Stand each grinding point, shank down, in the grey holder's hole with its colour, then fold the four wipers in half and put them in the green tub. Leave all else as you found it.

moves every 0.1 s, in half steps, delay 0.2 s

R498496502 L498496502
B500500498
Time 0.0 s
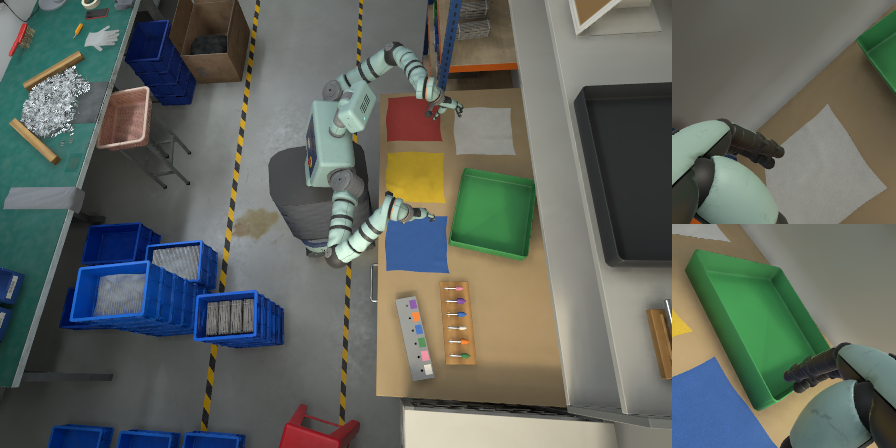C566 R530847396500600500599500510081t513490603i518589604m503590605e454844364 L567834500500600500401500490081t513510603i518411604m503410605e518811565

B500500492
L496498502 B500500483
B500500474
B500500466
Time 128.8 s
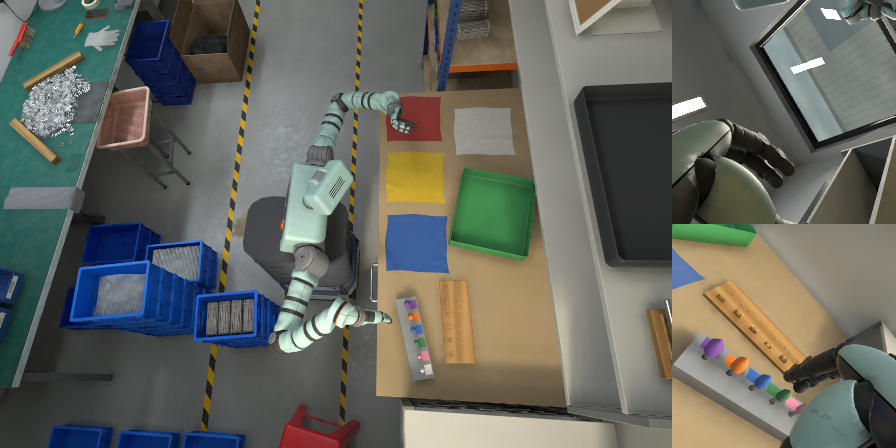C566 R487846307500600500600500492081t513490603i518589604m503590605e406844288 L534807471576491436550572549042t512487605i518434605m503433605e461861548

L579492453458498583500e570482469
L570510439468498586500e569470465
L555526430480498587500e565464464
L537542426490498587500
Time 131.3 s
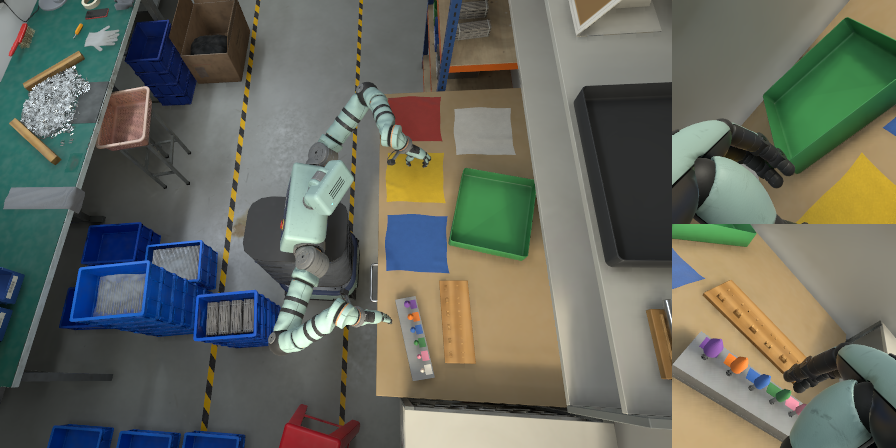C566 R487846307500600500600500492081t513490603i518589604m503590605e405843288 L533837450500600500400500508042t512487605i518434605m503433605e488814520

hold
L498496504
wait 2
Rm500499500 L498498500
R501498508 L498500496t500501500
R509498517t500502501i500498501m500498500 L499504492i500499500m500499500
R518500529t500507502i500496501 L499510484
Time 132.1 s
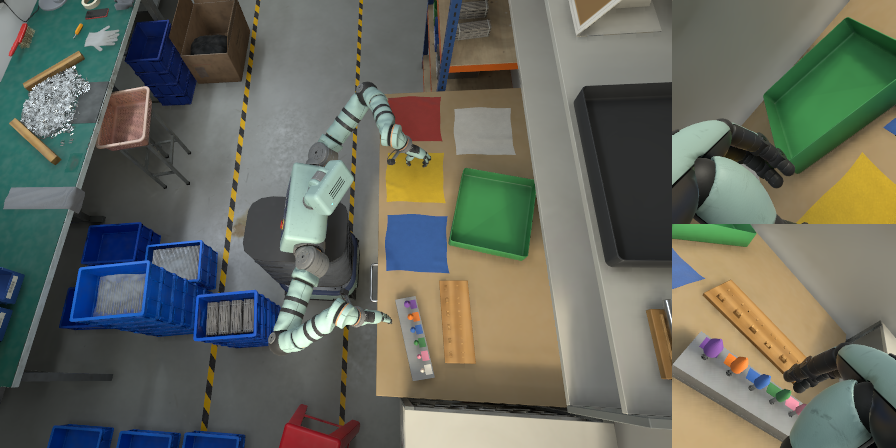C566 R487846307500600500600500492081t513490603i518589604m503589605e405843288 L533837450500600500400500508042t512487605i518434605m503433605e488814520

R527504542t500502501i500498501m500498500 L500514474t500502500i500498500
R535506551t500505501i500497501m500498500e543476491 L498518466i500499500
R538506557t500513502i500491502m500494500e553472492 L499520462i500498500m500499500
R538504559t500503500i500496500m500496500 L499522460i500499500
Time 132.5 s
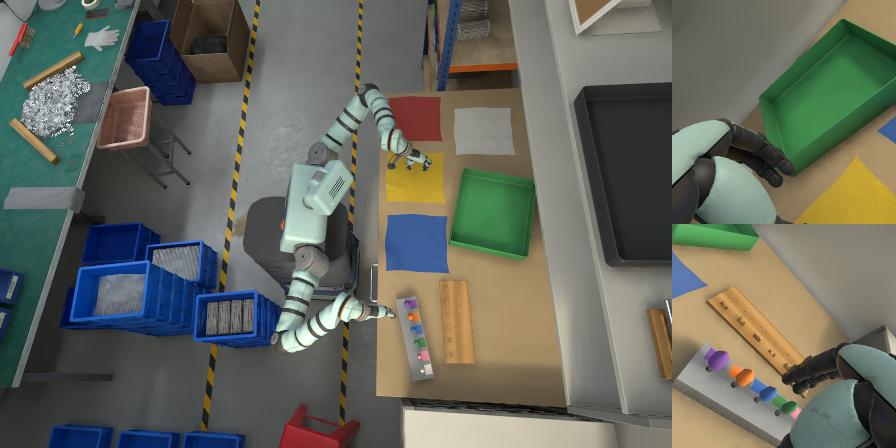C566 R492848314500600500600500492081t513493604i518586605m503587605e412839287 L533840445500600500400500508044t512489605i518432605m503432605e492814516

R538504559t500505501i500497501 L499522460t500502500i500498500m500498500
R538506559t500494498i500504499m500498500 L499522462
R540506559t500499499i500499499m500495500 L499522462m500498500
R540504561i500500499 L499522460
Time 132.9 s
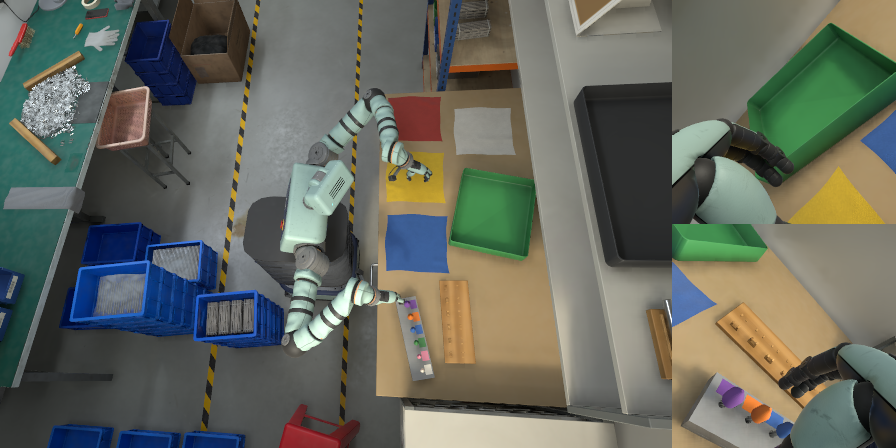C566 R501850326499600500600501492069t513500606i518581607m503583605e424831286 L534845435500600500400500508047t512490605i518431605m503431605e496814509

R538504561t500502499i500498499m500495500 L499522460t501502500i500499500m500498500
R538506559t500503500i500498499m500496500 L499522462500500498500
R540506557t500504500i500497500m500495500 L499524464i500499500
R538508559t500505500i500496500 L500528468t500501500i500499500
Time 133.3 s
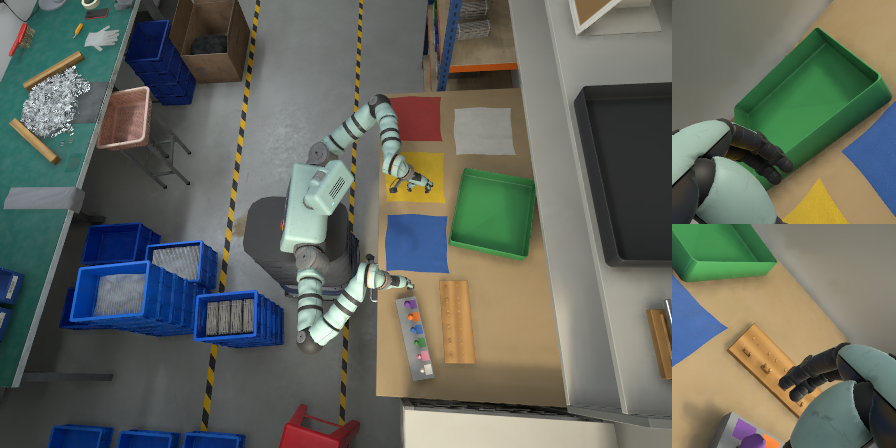C566 R511852339499600500600501492066t513500605i518580606m504577605e439824289 L534851426500600500400500508050t513492605i518430605m503429605e501814501

R536512557i500496500m500497500e564474527 L500532474
R534518553t500504500i500496500m500498500 L497536482
R531528548i500496500 L497538486
R525540542t500508500i500495500m500497500 L499542486
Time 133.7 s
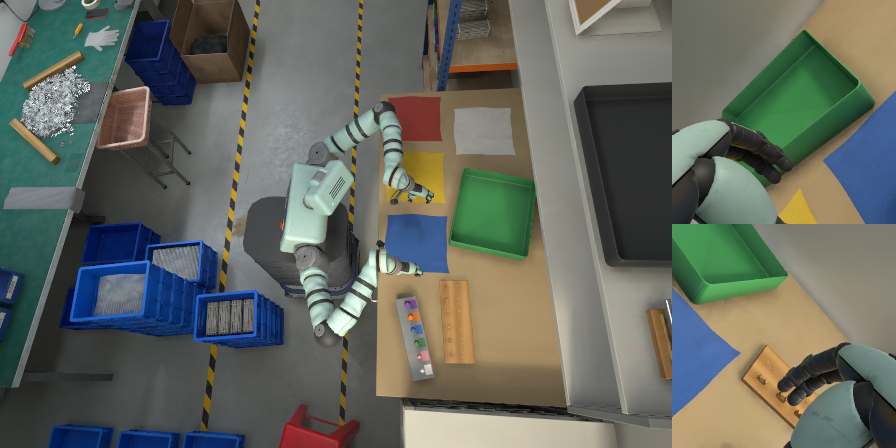C566 R520855352499600500600501492057t513505605i518575606m504573605e453818294 L534858419500600501400500508052t513493605i518429605m503428605e504817495

R522550536t500501500i500499500m500499500 L499544486
R522554532 L497542488
R520554531i500501500m500501500 L497542488
R516550529 L499538488
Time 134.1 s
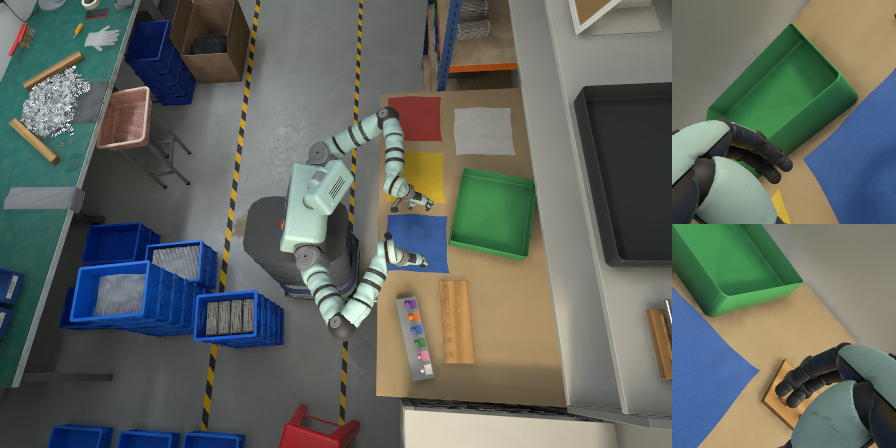C566 R526865360499600500600501492049t513509605i518571606m504571605e464819299 L534868416500600501400500508052t513493605i518429605m503428605e507822492

R514542525t500499500 L499530490
R509528517 L498520494
R503516510 L496512498
R500504506 L496504500
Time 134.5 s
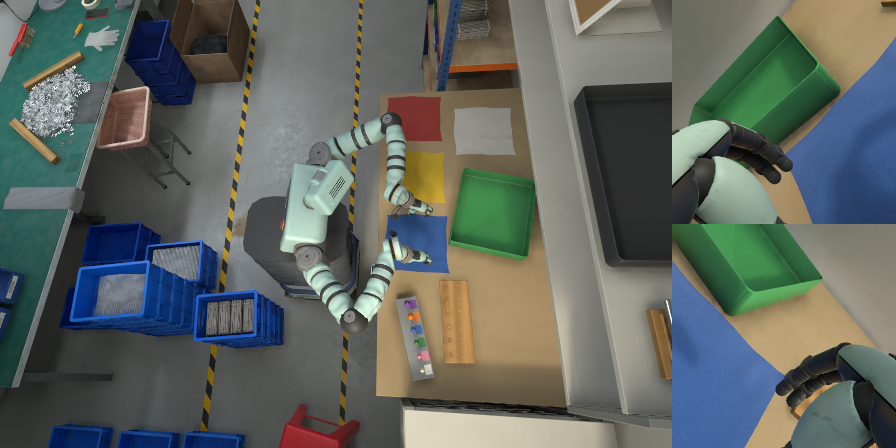C566 R530876366500600500600500492052t513507605i518572606m504571605e472822302 L534877413500600501400500508052t513493605i518429605m503428605e509825489

hold
hold
R498498502
hold
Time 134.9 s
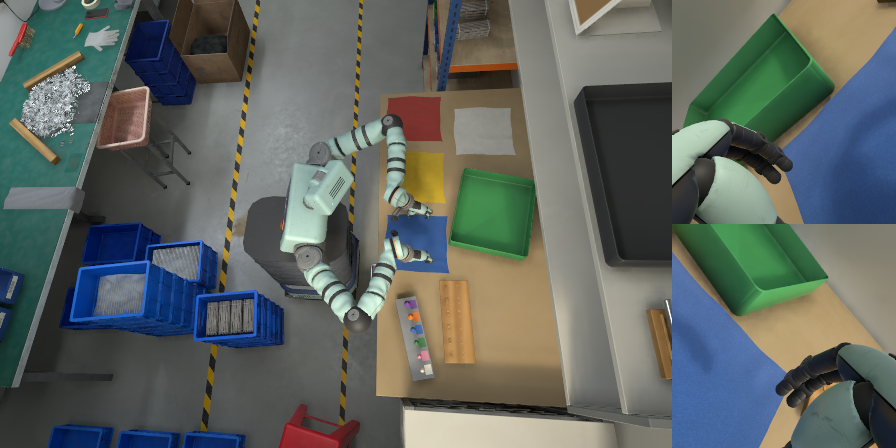C566 R531878367500600500600500492052t513507605i518572606m504571605e472822303 L534878413500600500400500508052t513493605i518429605m503428605e510826489

R498498502 L498498502
R498500502 L498502502
R498508502 L498508502
R498516500 L498514502
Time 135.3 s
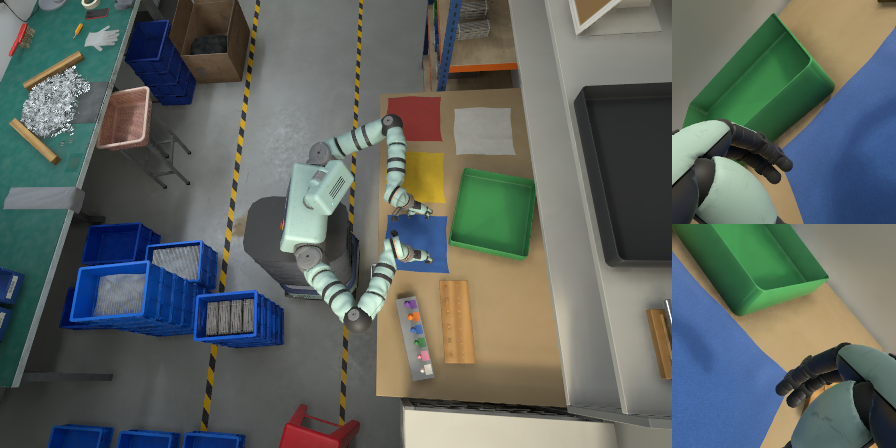C566 R531878367500600500600500492052t513507605i518572606m504571605e472823303 L534878413500600500400500508052t513493605i518429605m503428605e510826489

R500520500 L498520500
R500524502e510506505 L498526500
R498528502 L498528502
R498526502 L498528502
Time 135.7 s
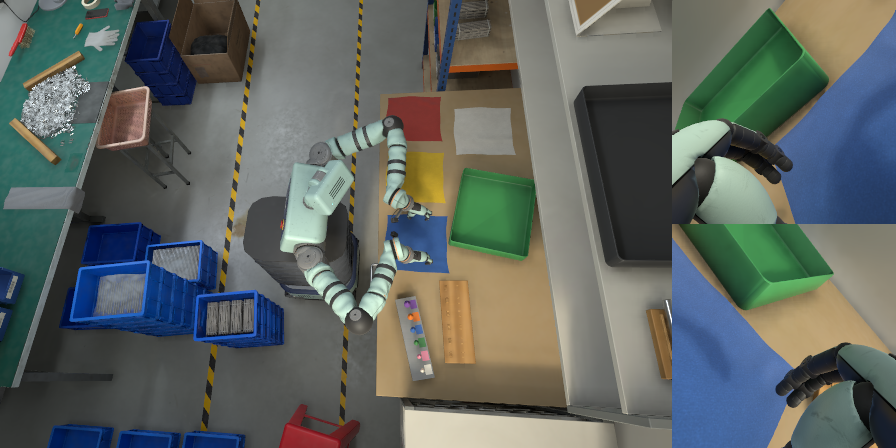C566 R531883367500600500600500492052t513507605i518572606m504572605e474824303 L534883413500600500400500508052t513493605i518429605m503428605e511829489

R498524502 L498524502
R496522502 L498522502
R496516502 L498518500
R498510500 L498510502
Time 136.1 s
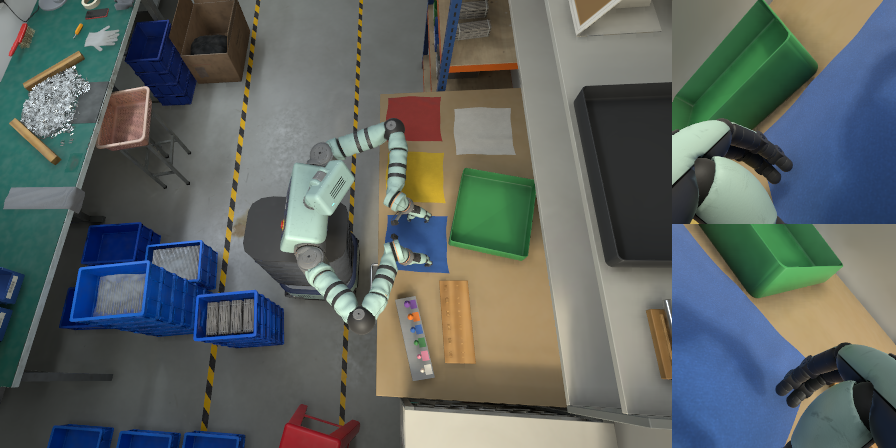C566 R531890367500600500600500492052t513507605i518572606m504572605e475827303 L534890413500600500400500508052t513493605i518429605m503428605e512833489

R498504500 L498504502
R498500502
hold
hold
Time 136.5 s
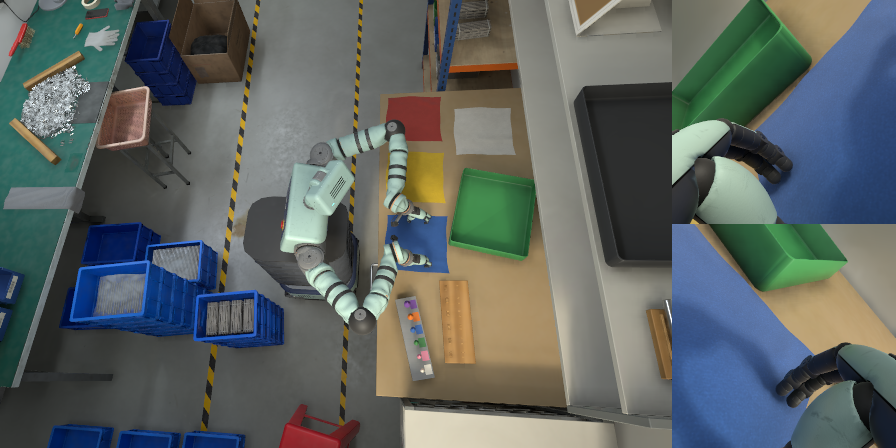C566 R531892367500600500600500492052t513507605i518572606m504572605e476828303 L534892413500600500400500508052t513493605i518429605m503428605e512834488

hold
hold
R498494502
hold
R498494502
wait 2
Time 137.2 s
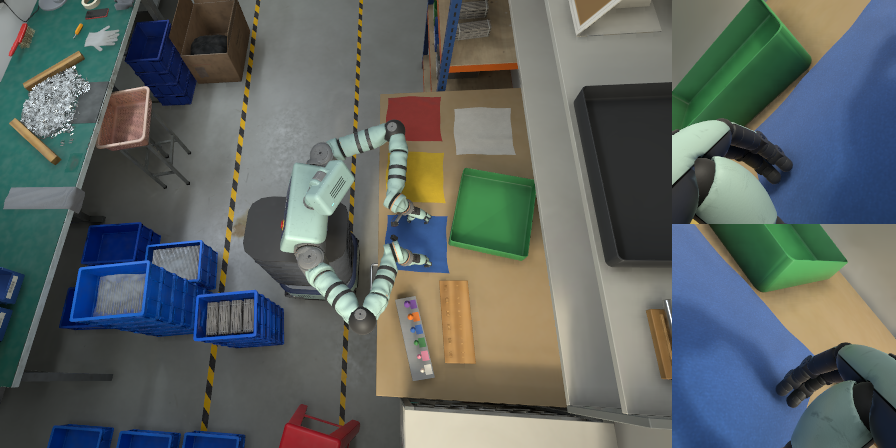C566 R531891367500600500600500492052t513507605i518572606m504572605e476827303 L534892413500600500400500508052t513493605i518429605m503428605e512834488

hold
R498500502 L498500502
L498502502
R498502502 L498502502
R498502502 L498502502
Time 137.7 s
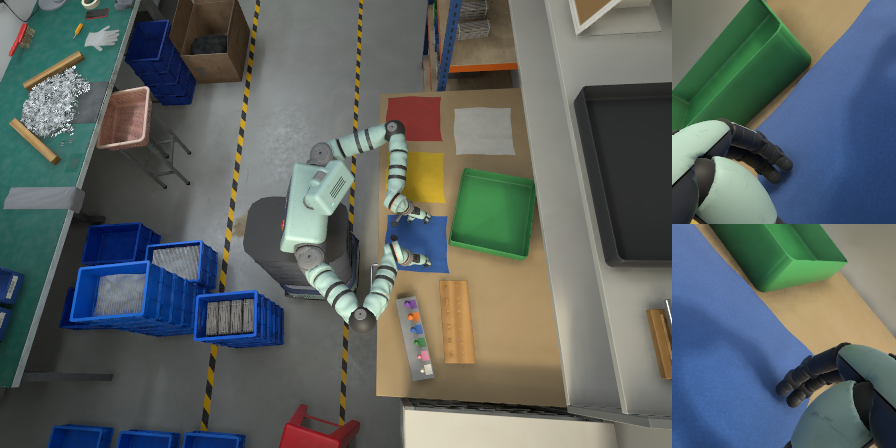C566 R531892367500600500600500492052t513507605i518572606m504572605e476828303 L534892413500600500400500508052t513493605i518429605m503428605e512835488

R498502502 L498502500
R498502502
R498504500 Lm501500500
R498504500t500501500i500499500m500498500 Lt500499500i500501500m501502500
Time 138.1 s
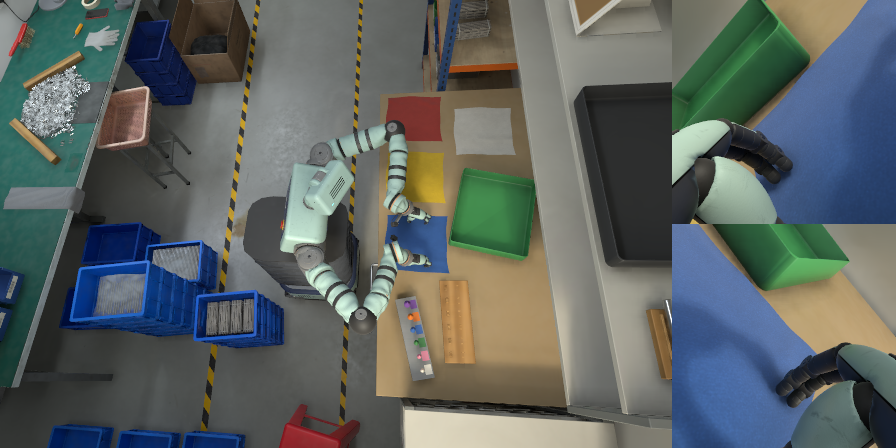C566 R531893367500600500600500492052t513507605i518572606m504572605e476828303 L534893413500600500400500508052t513493605i518429605m503428605e512835488

Rt500508500i500496500 Lt500493500i499505500
Rt501517498i500489499m500494499 L498502502t501484498i499511499m500506499
Rt502526495i500484498m500491499 Lt502476496i499515498m500509499
R500502500t502523495i500485498m500490499 Li500512498m500509499
Rt501512498m500492500 Lt501489498i500507499m500507499
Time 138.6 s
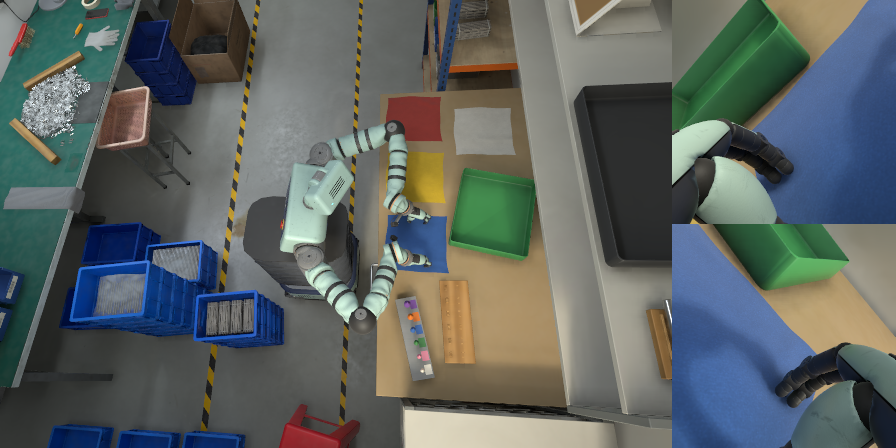C566 R530893367500600500600500492040t513515604i518566605m504568604e476828303 L534893413500600500400500508040t513486604i517436605m503432605e512835488

R496500502t499500501i500495500 L498500500t499500500i500502500m500506500
Rt499495502i500498500m500497500 Lt499504502i500500501m500505501
Rt499495502m500497501 L496500502t499505502i500499501
Rt499488502i500504501m500502501 L496502502t499504502
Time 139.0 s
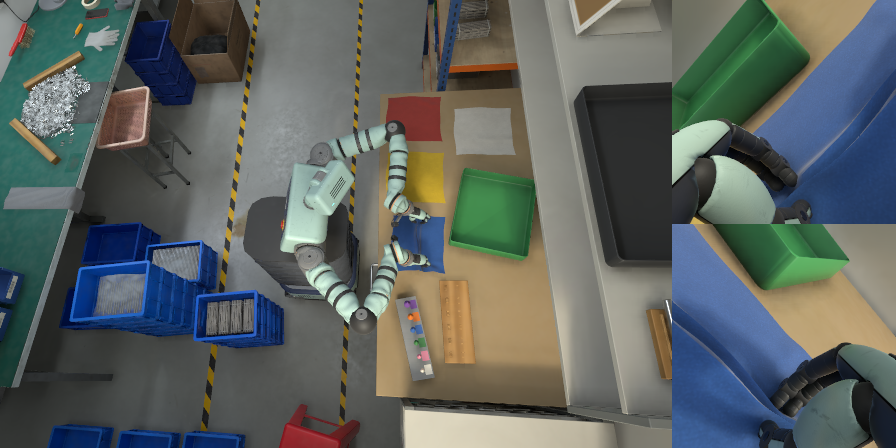C566 R531893367500600500600500492015t514530602i518557604m504559604e476828303 L535893413500600500400500508018t514472602i517445603m503439604e512835488

Rt499484502i500511501m500509501
R498498502500500500500t499484501i500515501m500513501 L498498502500500500500
R500498500t500486501i500515501m500513501 Lm500503501
Rt500489500i500510500m500510500 Lm500503500
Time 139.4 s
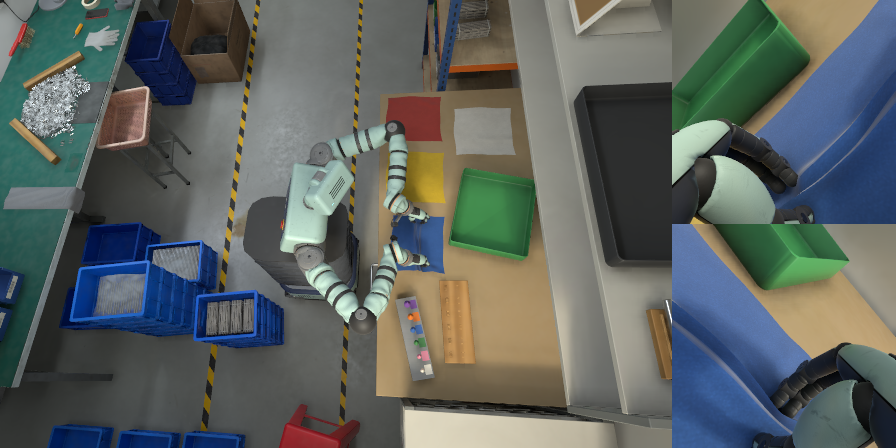C566 R530893367500600500600500492031t513519604i518562605m504563605e476828303 L534893413501600500400501508019t513474603i517445604m503440605e512835488

Rt500492500 Li501501501
Ri500501499 Lt500501500
Ri500496500m499501501
Rt500499500i500494500 Li500501500m500502500
